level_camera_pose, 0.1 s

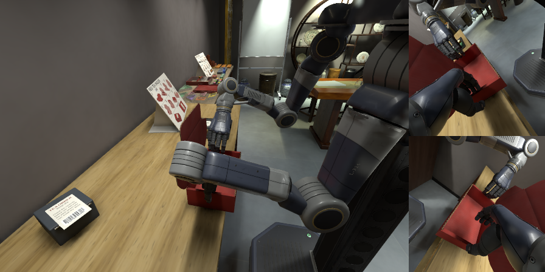R 58 407 623, -6 100 1, -26 -1 -97, 64, tips 15 7 124, 21 86 126, 4 87 126, -12 87 121, -28 89 109. L 3 429 404, -1 100 2, -26 2 -97, 27, tips 15 -24 124, 21 -66 124, 4 -67 124, -13 -70 122, -27 -72 109. Base. Camera 1317, -2 49 87, 100 4 0
R514602406494600501474499403064t500500500i500500500m500500500r500500500l500500500 L501607351499600502474502403027t500500500i500500500m500500500r500500500l500500500 B500500500

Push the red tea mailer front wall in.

R517601414499600500474500403064 L501611350500600500474500403032i500495502m500497502r500501500
